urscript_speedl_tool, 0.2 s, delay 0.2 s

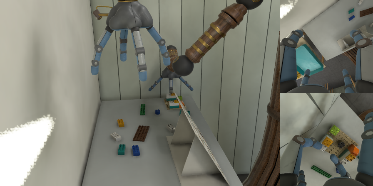R 183 694 1769, 0 100 0, -8 0 -100, 42, tips 0 -31 163, 144 0 160, 0 30 162, -143 0 160. L -34 218 784, 0 100 0, -29 0 96, 195, tips 0 110 179, 110 0 179, 0 -110 179, -110 0 179. Camera 769, -2 37 93, 100 5 0

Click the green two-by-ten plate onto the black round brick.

speedl(in_tool([-0.079, 0.079, -0.006, 0.00, 0.00, 0.70]), a=5) # right
rq_move(199) # right
set_thumb([0.000, 0.000, 0.000]) # right
set_index([0.000, 0.000, 0.000]) # right
set_middle([0.000, 0.004, 0.005]) # right
set_ring([0.000, 0.000, 0.000]) # right
speedl(in_tool([0.000, 0.000, 0.000, 0.00, 0.00, 0.00]), a=5) # left
rq_move(0) # left
set_thumb([0.000, 0.000, 0.000]) # left
set_index([0.000, 0.000, 0.000]) # left
set_middle([0.000, 0.000, 0.000]) # left
set_ring([0.000, 0.000, 0.000]) # left
